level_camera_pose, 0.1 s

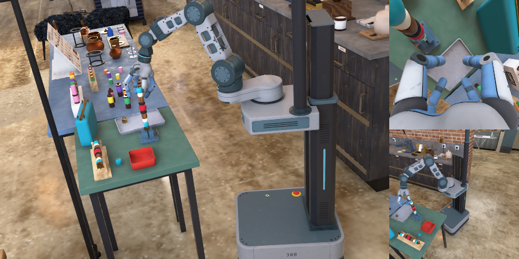R -364 837 1956, -33 94 -7, -37 -6 93, 59, tips 0 -39 157, 39 0 158, 0 39 158, -39 0 157. Base. Camera 1013, -6 47 88, 99 12 0
R409709739467594493463494593059t500500500i500500500m500500500r500500500 B500500500

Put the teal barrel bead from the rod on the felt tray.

R417700732457590490484504599060r499500500
